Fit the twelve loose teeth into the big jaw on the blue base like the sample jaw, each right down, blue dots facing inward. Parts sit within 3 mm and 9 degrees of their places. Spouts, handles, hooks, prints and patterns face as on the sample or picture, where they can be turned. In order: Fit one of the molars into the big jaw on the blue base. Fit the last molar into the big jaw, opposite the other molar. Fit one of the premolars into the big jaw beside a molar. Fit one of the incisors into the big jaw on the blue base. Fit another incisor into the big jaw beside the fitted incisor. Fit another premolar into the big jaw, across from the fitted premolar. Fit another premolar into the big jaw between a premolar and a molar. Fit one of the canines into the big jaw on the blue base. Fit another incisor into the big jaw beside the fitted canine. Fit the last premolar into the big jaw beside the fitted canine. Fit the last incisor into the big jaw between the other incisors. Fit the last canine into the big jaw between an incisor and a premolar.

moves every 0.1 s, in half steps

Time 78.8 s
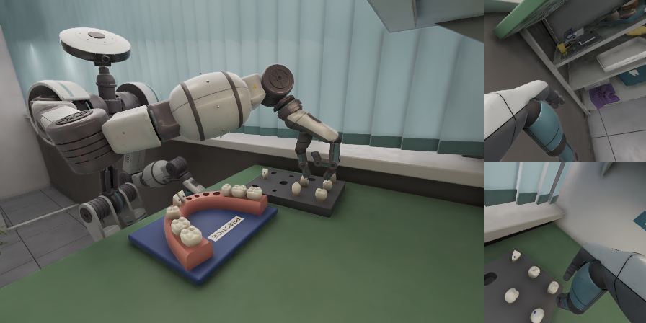C517 R546553393500600501591501458017t521532653i523584655m509554593e415522374 L437644510499600500406499533119t521514652i530370654m506370654e323623579

R517518503499512498500
R504508499
hold
hold
hold
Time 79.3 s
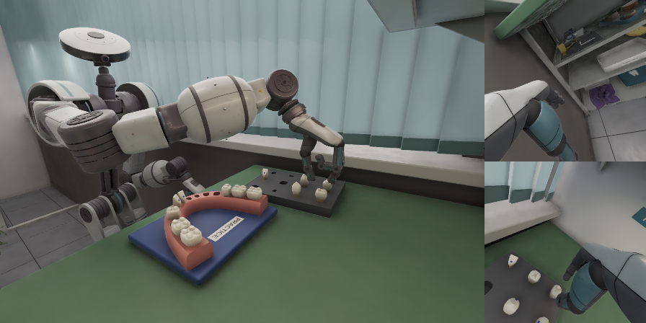C517 R549555394500600500587500451017t521532653i523584655m509554593e417523377 L437644510499600500406500533119t521514652i530370654m506370654e323623579

hold
R501502502
hold
R500502500
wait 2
R503510498498498501500
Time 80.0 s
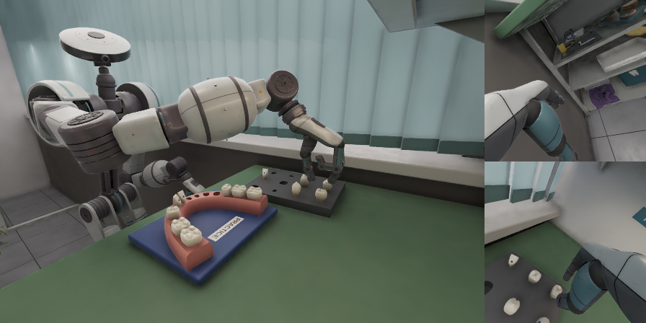C517 R550556394500600500587500451017t521532653i523584655m509554593e417523377 L437644510499600500406500533119t521514652i530370654m506370654e323623579

R505522496
R503538498
R500544497501500502500
R499540498e496512498
R500528500
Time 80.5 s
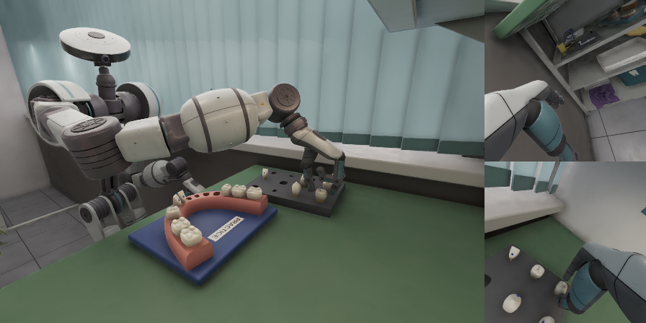C517 R550565394499600500588501452017t521532653i523584655m509554593e417526377 L437644510499600500406499533119t521514652i530370654m506370654e323623579

hold
hold
R500500500
hold
hold
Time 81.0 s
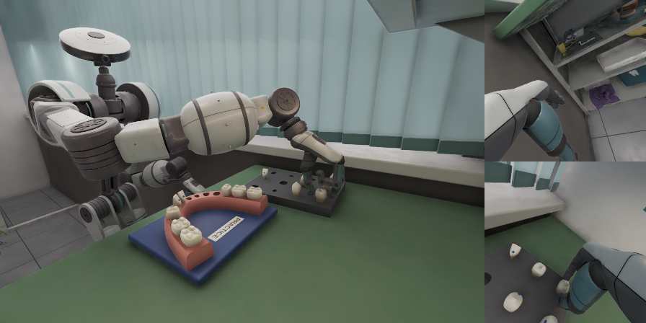C517 R550566394499600500588501452017t521532653i523584655m509554593e417527377 L437644510499600500406500533119t521514652i530370654m506370654e323623579

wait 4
Rt500504500i500496500
Rt500506500i500495500
Ri500495500
Rt500501500i500499500
Rt501508498i501492498m500500498
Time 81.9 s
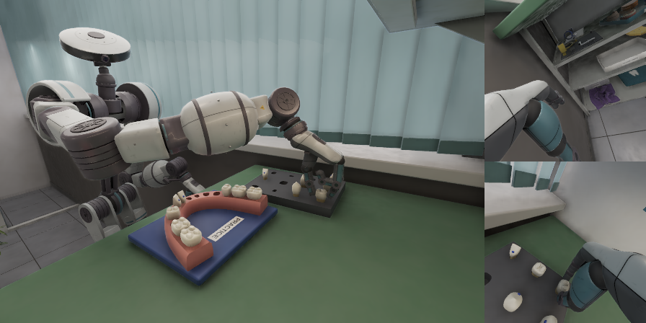C517 R550566394499600500588501452012t521535654i523581655m509554593e417527377 L437644510499600500406500533119t521514652i530370654m506370654e323623579

Rt502516495i503484495m500499496
Rt502521493i503479493
Rm500500496
R500492500t502520494i503479493m500500496
R500480500m500500496
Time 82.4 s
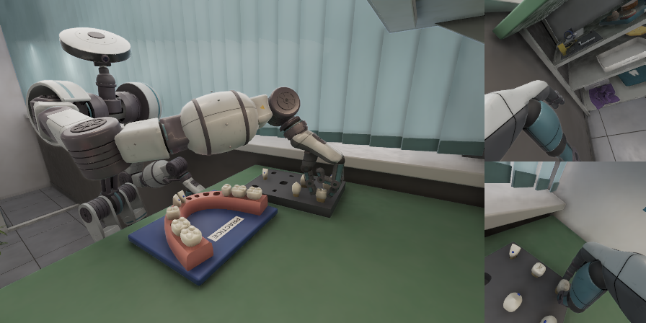C517 R550565394499600500588501452009t521537653i523580655m509554587e417527377 L437644510499600500406499533119t521514652i530370654m506370654e323623579

R500460500m500500496
R500444500
R494434499500496500500m500500496
R485434496500486500500
R465442486500478500500m500500497e467476465
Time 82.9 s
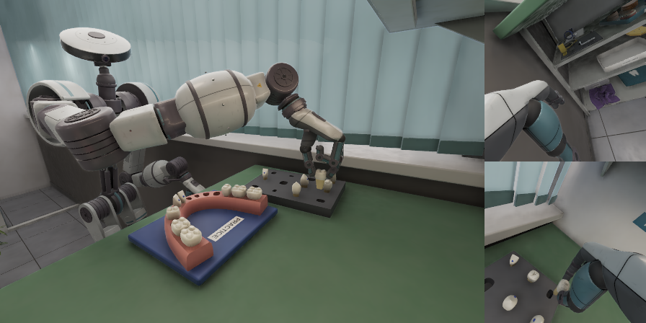C517 R548551393499600500591501458009t521537653i523580655m509554581e416521376 L437644510499600500406499533119t521514652i530370654m506370654e323623579

R442446475500472500500m500501498
R419456467500470500500
R401478463503468500500
R394494458503468500500m500501499
R391498458503468500500e396512432
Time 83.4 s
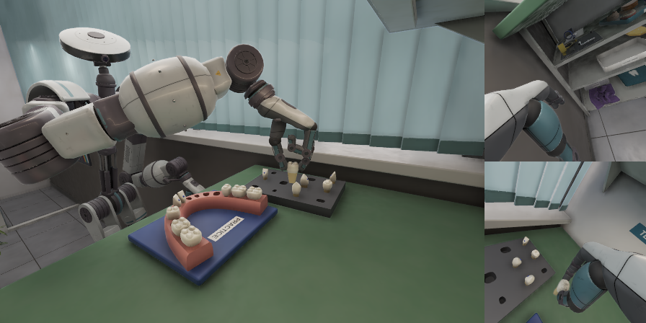C517 R525543384501600499599499484010t521537653i523580655m509555579e397521359 L437644510499600500406499533119t521514652i530370654m506370654e323623579

R392500460501468502500e394508438
R392500460502468503500e395508447
R390502461502468503500e396508454
R390500461504468502500e395506460
R391500458503468500500e395504464
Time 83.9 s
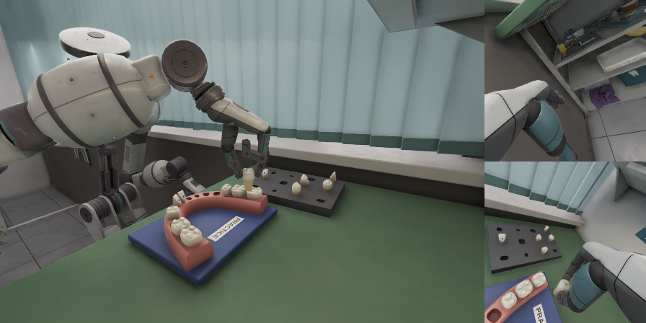C517 R497543374501600499599499513010t521537653i523580655m509555579e369523346 L437644510499600500406500533119t521514652i530370654m506370654e323623579

R391502458501466502500e397502471
R391502458502466503500e399498477
R392500460502468503500
R396502462502468503500
R403506464502468503500
